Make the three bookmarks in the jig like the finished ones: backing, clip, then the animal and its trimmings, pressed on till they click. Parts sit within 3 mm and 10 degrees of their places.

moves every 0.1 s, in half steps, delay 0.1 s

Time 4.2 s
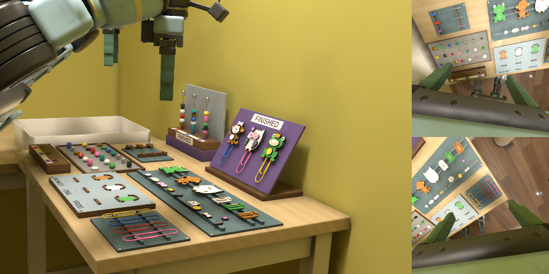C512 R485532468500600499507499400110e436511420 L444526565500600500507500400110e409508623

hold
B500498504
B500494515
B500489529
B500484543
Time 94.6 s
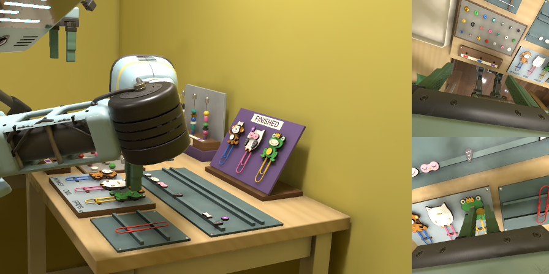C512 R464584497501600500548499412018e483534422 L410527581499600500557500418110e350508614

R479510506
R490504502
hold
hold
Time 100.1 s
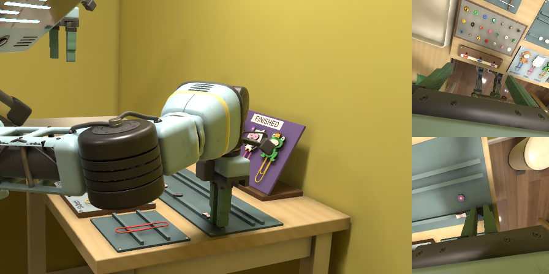C512 R511588471500600500548500413013e477544402 L410526581499600500557500418110e350508614

R482484515
R462488530
R441490548
R428490558e513484532
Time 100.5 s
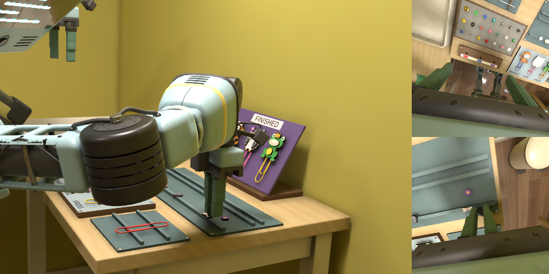C512 R505585475501600500548500413013e478542405 L410526581499600500557500418110e350508614

R425492563e514480538
R423494561e515482542
R425496561500502502500e516484546
R425494561e515480552
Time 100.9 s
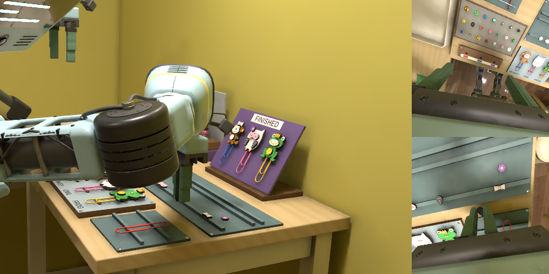C512 R489584489501600500548499412013e481538414 L410527581499600500557500418110e350507614

R423496561e514480561
R425498561e513482567
R425498563e510478571
R425500561e506480576
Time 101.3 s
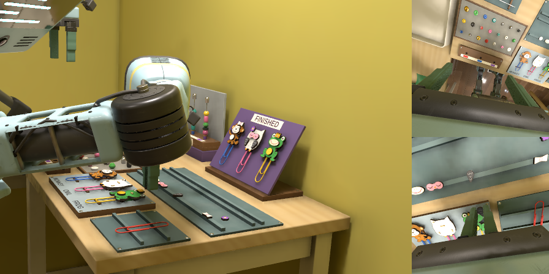C512 R472583503500600500548500412013e484533429 L410526581500600500557500418110e350508614

R425502561e503482581
R430502558e498480577
R439504548
R455506536
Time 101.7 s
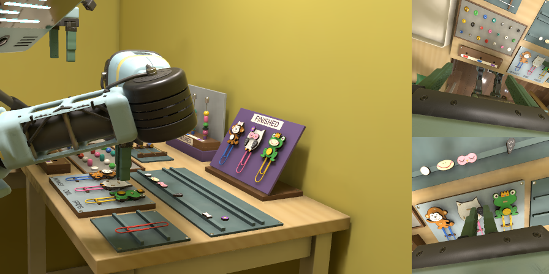C512 R457583515501600500548499412013e484529445 L410526581499600500557500418110e350508614

R472508525
R484506515
hold
hold
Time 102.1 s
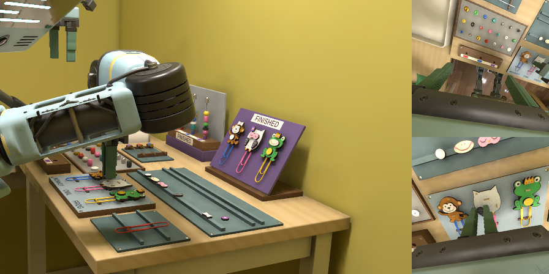C512 R451585520500600500548500412013e484529450 L410526581499600500557500418110e350508614

hold
hold
R502506500500502500500
R502510500
R500510498500502500500
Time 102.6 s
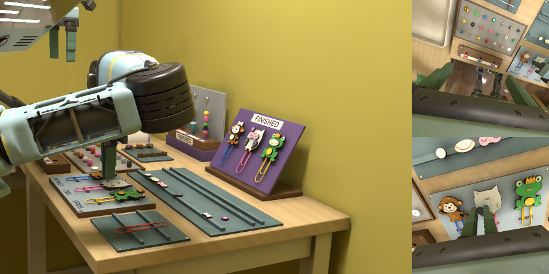C512 R451585520500600500547500412013e484530450 L410526581500600500557500418110e350508614

R500506498
R500504500
hold
hold
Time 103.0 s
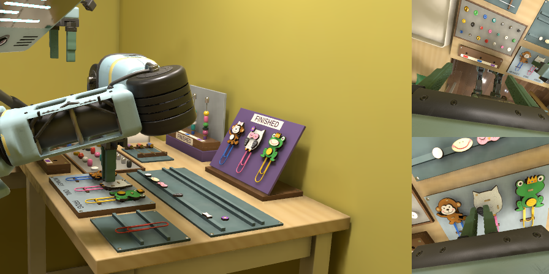C512 R451587520500600500546500411013e484530450 L410526581500600500557500418110e350508614

hold
R500500500500500500510
R500500500500500500509
hold
hold
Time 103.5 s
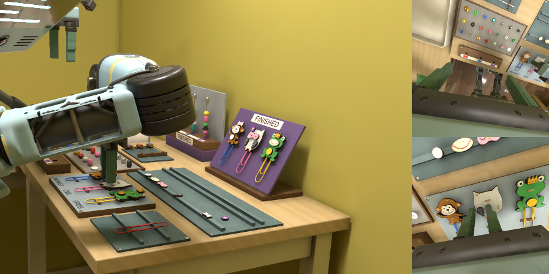C512 R451587520500600500546500411022e484530450 L410526581500600500557500418110e350508614

R500496500
R500490500
R506488497500504500500
R515490492500514500500
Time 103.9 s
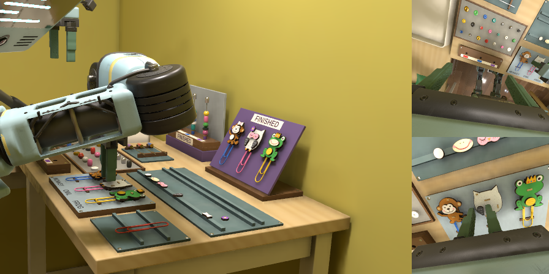C512 R452585520500600500545500411022e484530450 L410526581500600500557500418110e350508614

R528492483500524500500
R542494473500532500500
R553496467500534500500e501498445
R557498466500536500500
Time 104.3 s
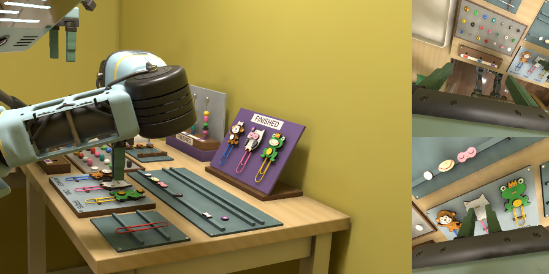C512 R460584514500600500525500403022e485530441 L410526581500600500557500418110e350508614

R557498466500536500500
R557498466500536500500
R557498466500536500500
R555498467500536500500
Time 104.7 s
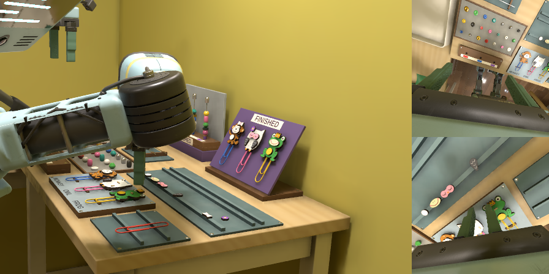C512 R472583507500600500498500400022e484532431 L410526581500600500557500418110e350508614

R555500467500536500500
R557500464500534500500e494506461
R557502464500534500500e492502465
R555502467500536500500
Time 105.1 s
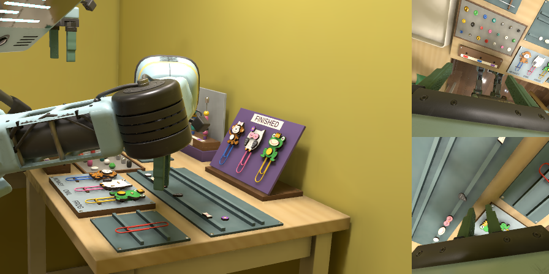C512 R485583499500600500471500404022e483533422 L410526581500600500557500418110e350508614

R555502467500536500500
R557504466500536500500
R557504466500536500500
R555504467498536498500
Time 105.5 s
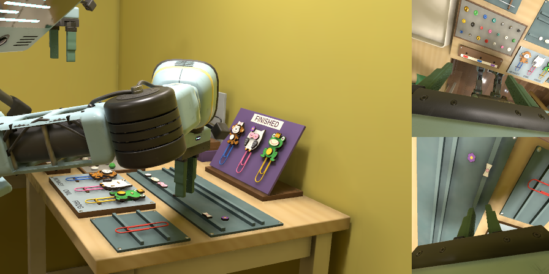C512 R497584492499600500446500416022e482536416 L410526581500600500557500418110e350508614

R555504467498536498500
R555504467500534500500
R552506469502534500500e496504487
R546506472500536500500e496500490
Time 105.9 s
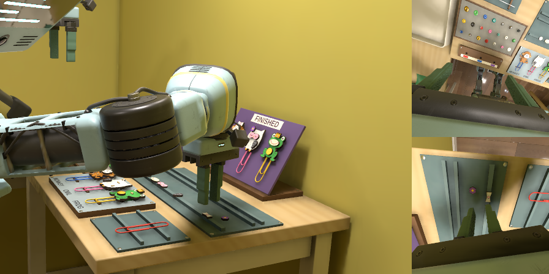C512 R509585484500600500426500433022e481537413 L410526581500600500557500418110e350508614

R535506480500532500500e497500492
R522508486500524498500
R511506492500516498500
hold
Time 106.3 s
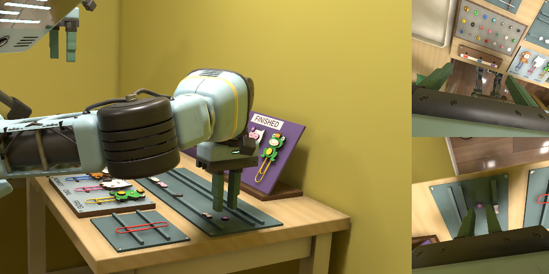C512 R514587481500600500414500449022e480538412 L410526581499600500557500418110e351508614

hold
hold
R500508500
R500514500500502502500
R500518500
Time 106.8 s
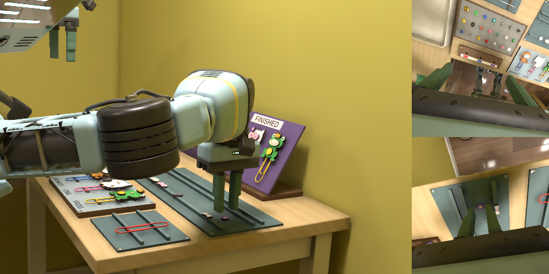C512 R514588481500600500414500449022e480538412 L410526581500600500557500418110e351508614

R500516500
R500514500
R500510500
hold
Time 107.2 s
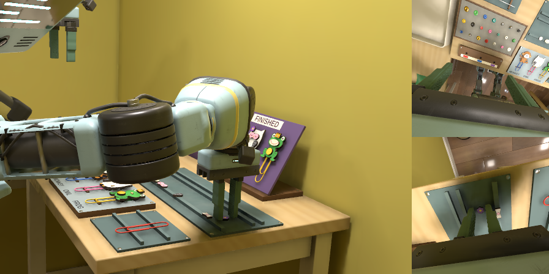C512 R514591481500600500414500450022e481539411 L410526581499600500557500418110e351508614

hold
hold
R500500500500500500488
hold
hold
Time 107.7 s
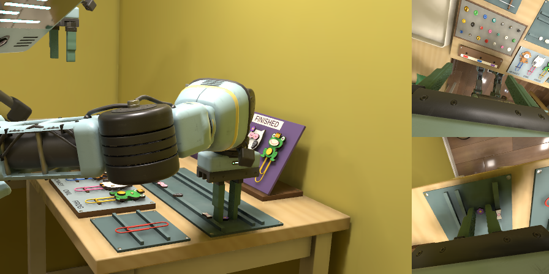C512 R514591481500600500414500450014e481539411 L410526581499600500557500418110e351508614

hold
R500496500
R500488500500500500496
R500482502500500500505
R500478502
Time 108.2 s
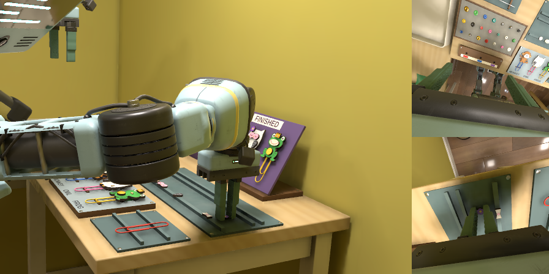C512 R514590481500600500414500450014e481539412 L410526581499600500557500418110e351508614

R495480505500494500500
R485484510500484498500
R469490523500474498500
R451492536500468500500
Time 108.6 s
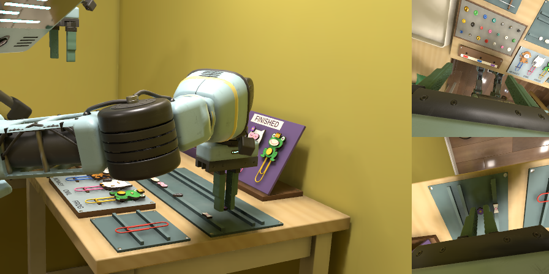C512 R512586483500600500418500443014e481538413 L410526581499600500557500418110e351508614

R440492544500464502500e506488523
R439492546500462500500e504480526
R437494547500460500500
R437496547500460500500
